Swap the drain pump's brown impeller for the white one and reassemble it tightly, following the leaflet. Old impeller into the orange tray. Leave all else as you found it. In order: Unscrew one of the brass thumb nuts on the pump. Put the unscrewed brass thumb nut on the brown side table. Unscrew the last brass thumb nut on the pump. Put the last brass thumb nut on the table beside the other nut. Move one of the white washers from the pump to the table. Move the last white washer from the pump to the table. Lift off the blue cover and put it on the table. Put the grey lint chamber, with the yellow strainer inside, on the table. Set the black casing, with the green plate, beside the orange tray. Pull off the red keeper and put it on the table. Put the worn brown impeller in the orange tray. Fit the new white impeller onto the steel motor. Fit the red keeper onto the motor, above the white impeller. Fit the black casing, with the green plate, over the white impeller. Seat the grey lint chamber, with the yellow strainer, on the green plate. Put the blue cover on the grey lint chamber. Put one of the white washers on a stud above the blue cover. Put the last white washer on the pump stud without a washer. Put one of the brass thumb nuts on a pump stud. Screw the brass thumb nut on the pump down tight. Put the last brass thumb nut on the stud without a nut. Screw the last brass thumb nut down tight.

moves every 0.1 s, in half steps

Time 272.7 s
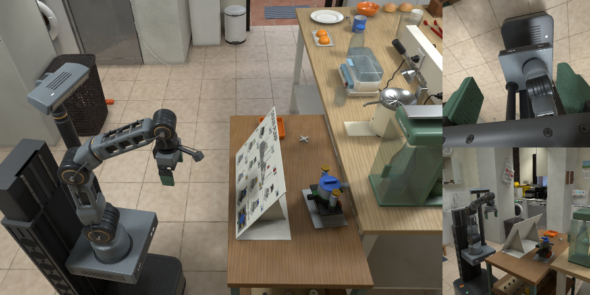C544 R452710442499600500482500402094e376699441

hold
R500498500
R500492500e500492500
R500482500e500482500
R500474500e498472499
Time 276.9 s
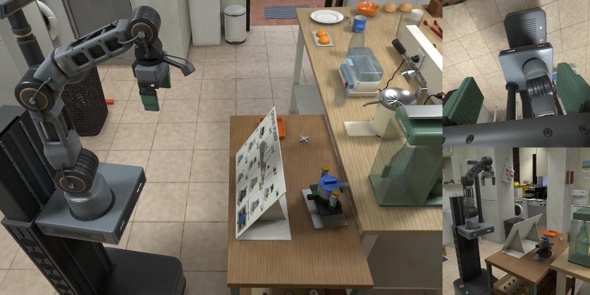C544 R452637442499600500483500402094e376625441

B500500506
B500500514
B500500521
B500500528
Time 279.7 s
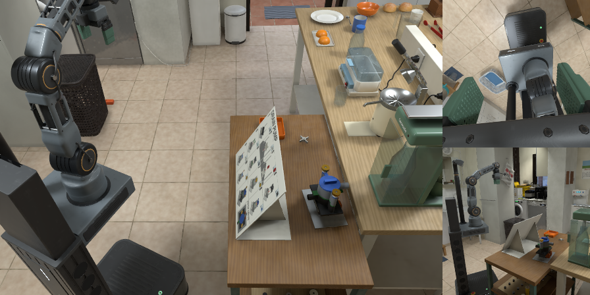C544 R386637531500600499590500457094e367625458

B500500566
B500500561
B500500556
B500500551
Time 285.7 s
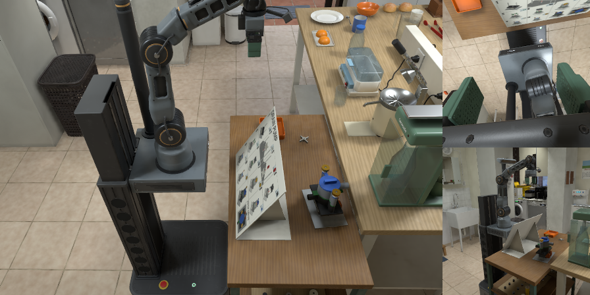C544 R520637506499600500498500400094e445625492

hold
hold
hold
hold
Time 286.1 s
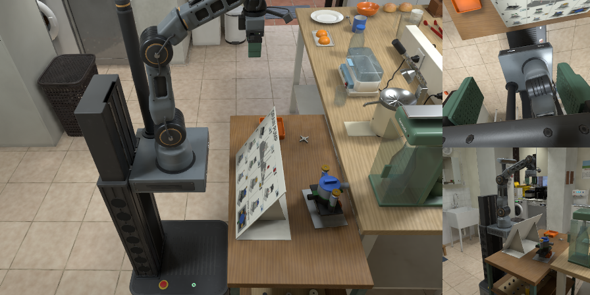C544 R520637505499600500498500400094e445625492

hold
R504492498500514500460 B500500500
R511490493501528498460
R525514483501542498460
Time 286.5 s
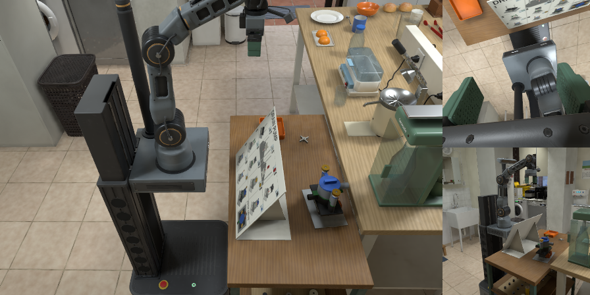C544 R521636504500600500485500401094e446625493

R538544474500554500500
R553572465500566500460
R563588459500576500460
R568594455500580500465
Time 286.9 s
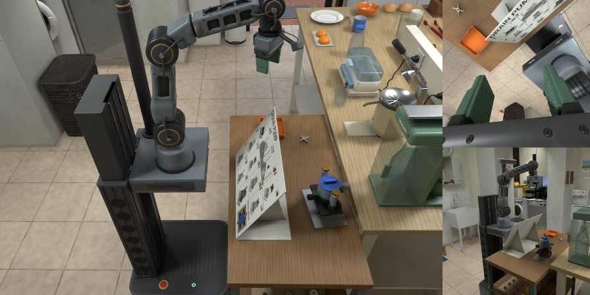C544 R532652497499600500439500421060e450625493

R568594455500582500500
R569596454499584497500
R566596454499582497500
R566594454500582500500
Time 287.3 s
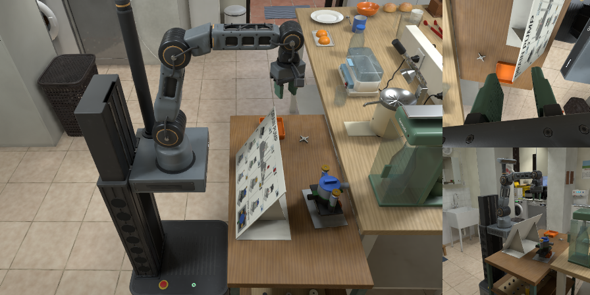C544 R546672487500600500405500470038e460627492

R568594455500582500500
R569596454499582497500
R567596452499582497500
R568594455501582498500
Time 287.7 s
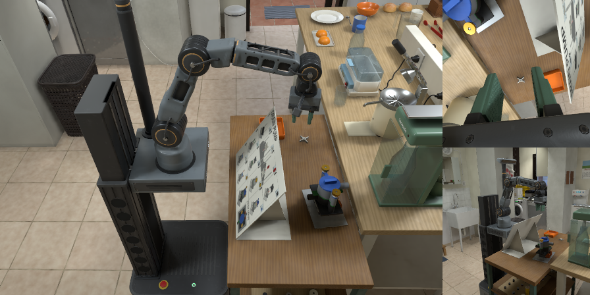C544 R559690478500600500403500523038e475631489

R570594456500582500500
R569596454498584499500
R568596455499584497500
R565592456501580498500
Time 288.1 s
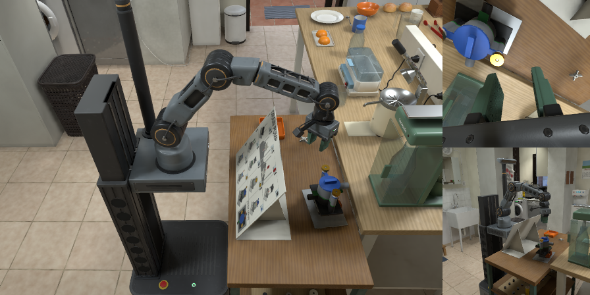C544 R573710469499600500433500574038e491641484

R561590458501576498500
R544578471499560497500
R523562486498542499500
R507532497498522499500
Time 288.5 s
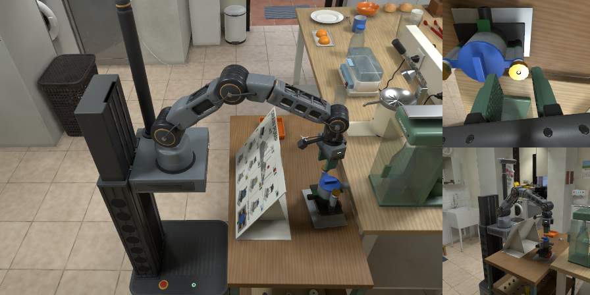C544 R582727462499600500474500597038e502652480

R503512499
hold
hold
R501512506501500498500
R502526508
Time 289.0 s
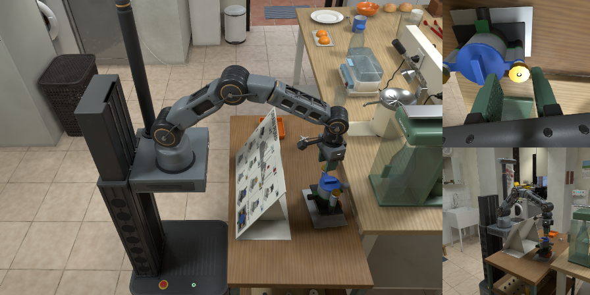C544 R582729463500600500476500597038e503653480

R501532506
R501528503
R500518500
R500506500
